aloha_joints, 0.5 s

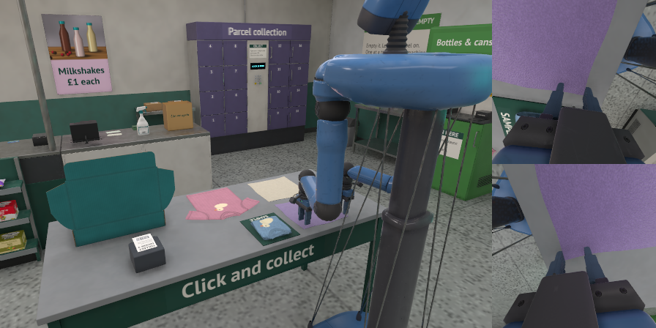R joints -18 -16 110 0 -94 -72, 326 -138 34, 0 0 -100, 100 -2 0, 39. L joints -24 -12 107 0 -95 -67, 334 101 34, 0 0 -100, -100 2 0, 39. Torso joints 785. Base. Camera -767 999 830, 83 -44 -34, -47 -88 -1
[-0.426, -0.216, 1.875, -0.001, -1.655, -1.166, 0.41, -0.306, -0.272, 1.920, -0.002, -1.646, -1.249, 0.41, 0.785, 0.000, 0.000, 0.000]

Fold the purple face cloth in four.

[-0.426, -0.213, 1.808, -0.001, -1.592, -1.165, 0.41, -0.305, -0.267, 1.852, -0.002, -1.585, -1.250, 0.41, 0.785, 0.000, 0.000, 0.000]
